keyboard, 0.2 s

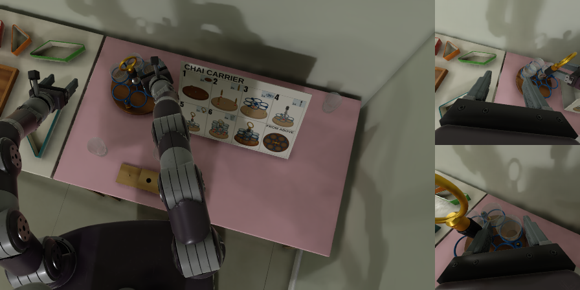R -239 1381 629, -34 59 73, 90 0 43, 66. L -491 1264 529, 15 64 76, 98 0 -19, 66. Base. Camera 1510, 0 97 25, 100 0 0

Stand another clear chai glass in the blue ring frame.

R> d6 r16 s17
